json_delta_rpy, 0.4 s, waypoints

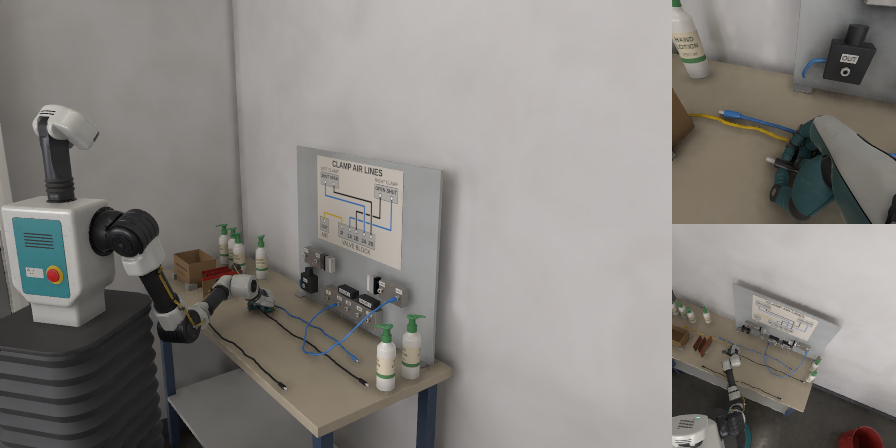R 598 -262 -3, 36 41 -84, 76 -65 1, 3, tips 18 34 107, 19 59 108, 6 44 74, -10 40 66, -21 39 60. Base. Camera -1128 -990 809, 94 23 -26, 24 -97 0

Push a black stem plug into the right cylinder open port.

{"arm": {"position": {"x": -0.6, "y": 1.2, "z": -4.7}, "rotation": {"roll": 0.3, "pitch": 0.3, "yaw": 0.0}, "grip": 0.00, "thumb": {"thumb_x": 0.9, "thumb_y": 11.0, "thumb_z": -6.3}, "index": {"index_x": 1.6, "index_y": -11.7, "index_z": -6.1}, "middle": {"middle_x": 0.1, "middle_y": -0.1, "middle_z": -3.3}, "ring": {"ring_x": 0.0, "ring_y": 0.1, "ring_z": -3.3}, "little": {"little_x": 0.0, "little_y": 0.0, "little_z": -2.5}}, "base": {"forward": 0.2, "left": -0.1, "turn_left": 0.0}}
